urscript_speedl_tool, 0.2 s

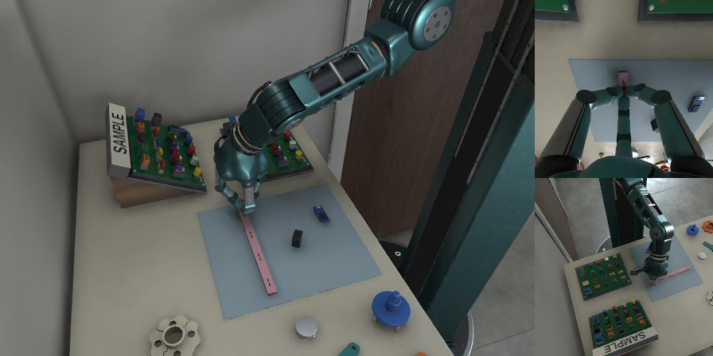R -48 568 553, 0 100 0, 98 0 -22, 2, tips 0 -9 152, 8 5 151, -7 4 151. Base. Camera 1370, 0 67 74, 100 0 0

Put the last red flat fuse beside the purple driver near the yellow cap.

speedl(in_tool([0.149, 0.013, -0.110, -0.04, 0.07, -0.06]), a=5)
rq_move(222)
set_thumb([0.000, 0.021, -0.015])
set_index([-0.023, -0.013, -0.023])
set_middle([0.023, -0.015, -0.023])
set_base([0.000, 0.000, 0.00])
